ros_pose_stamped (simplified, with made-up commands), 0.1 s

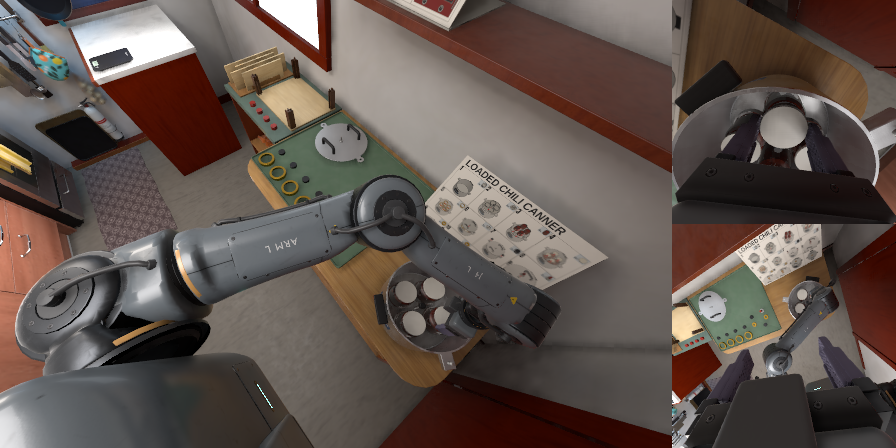R 450 -13 747, 16 11 -98, -31 -94 -16, 94. L 464 -128 122, 0 0 -100, -99 -15 0, 64. Base. Head 47 63. Camera 203 46 790, 31 33 -89, 73 -68 0
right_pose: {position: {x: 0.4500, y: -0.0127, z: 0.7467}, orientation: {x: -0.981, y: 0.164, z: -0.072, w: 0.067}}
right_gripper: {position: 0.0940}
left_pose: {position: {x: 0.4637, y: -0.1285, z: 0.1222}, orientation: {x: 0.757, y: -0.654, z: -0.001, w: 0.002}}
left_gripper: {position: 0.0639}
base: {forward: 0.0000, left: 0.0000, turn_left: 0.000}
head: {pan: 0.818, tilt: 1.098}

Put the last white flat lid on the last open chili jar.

right_pose: {position: {x: 0.4498, y: -0.0129, z: 0.7464}, orientation: {x: -0.981, y: 0.164, z: -0.072, w: 0.067}}
left_pose: {position: {x: 0.4637, y: -0.1299, z: 0.1102}, orientation: {x: 0.757, y: -0.654, z: 0.000, w: 0.002}}
left_gripper: {position: 0.0544}
base: {forward: 0.0000, left: -0.0001, turn_left: 0.000}
